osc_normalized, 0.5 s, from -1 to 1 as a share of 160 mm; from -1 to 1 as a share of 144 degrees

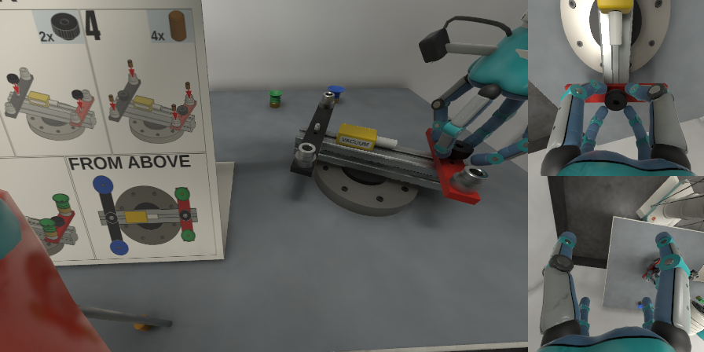R 492 -310 360, 0 0 -100, 0 100 0, 126, tips 0 -73 123, 72 0 123, 0 72 123, -72 0 123. L 467 -55 101, 0 0 -100, 56 83 0, 38, tips 0 26 123, 26 0 124, 0 -26 123, -26 0 123. Base. Head 34 46. Camera 143 45 258, 58 39 -72, 56 -83 0

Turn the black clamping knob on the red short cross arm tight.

[0.000, 0.000, 0.000, 0.000, 0.000, 0.000, -1.00, 0.000, 0.000, 0.000, 0.000, 0.000, 0.000, 0.000, 0.000, 0.000, 0.000, 0.000, 0.000, -0.004, 0.000, -0.010, 0.000, 0.000, 0.222, 0.78, 0.000, -0.045, -0.009, -0.063, 0.000, -0.020, 0.000, 0.055, -0.014, 0.061, 0.000, -0.020, 0.000, 0.000, 0.000, 0.000, 0.000]
